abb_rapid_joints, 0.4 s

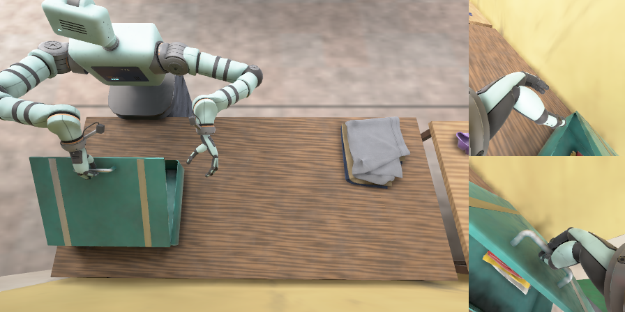R joints 124 42 -78 91 112 -102 109, 551 7 326, 1 0 -100, 100 1 1, 0, tips 12 41 101, 18 43 104, 5 41 103. L joints 19 82 15 129 72 -78 160, 533 350 312, 74 -57 -35, -51 -82 24, 63, tips 13 -2 105, 18 -77 105, 3 -78 105. Torso joints 183. Base. Camera 778 482 1135, -33 -1 -94, -1 100 -1
T_ROB_R: MoveAbsJ [123.5,41.9,-77.7,90.8,111.5,-102.1,108.5], vmax, fine, tool0;
T_ROB_R: g_MoveTo 0.0;
T_ROB_R: Set_thumb [12.5,40.7,101.5];
T_ROB_R: Set_index [17.9,43.5,104.4];
T_ROB_R: Set_middle [4.9,41.4,103.1];
T_ROB_L: MoveAbsJ [19.2,82.2,14.5,128.5,72.0,-77.6,159.5], vmax, fine, tool0;
T_ROB_L: g_MoveTo 63.2;
T_ROB_L: Set_thumb [13.3,-1.6,104.7];
T_ROB_L: Set_index [17.8,-77.2,105.2];
T_ROB_L: Set_middle [3.3,-77.6,105.5];
Set_torso [183.0];
Set_base [0.0,0.0,0.0];

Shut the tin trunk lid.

T_ROB_R: MoveAbsJ [122.5,42.9,-78.9,96.1,110.2,-101.2,112.4], vmax, fine, tool0;
T_ROB_R: Set_thumb [17.5,65.7,85.0];
T_ROB_R: Set_index [16.0,25.3,94.9];
T_ROB_R: Set_middle [4.3,35.6,99.3];
T_ROB_L: MoveAbsJ [19.5,82.2,14.2,128.4,71.9,-77.6,159.6], vmax, fine, tool0;
T_ROB_L: g_MoveTo 63.4;
T_ROB_L: Set_thumb [13.1,-1.5,104.7];
T_ROB_L: Set_index [17.5,-76.8,105.7];
T_ROB_L: Set_middle [3.3,-77.8,105.5];
Set_base [0.1,-0.2,0.0];
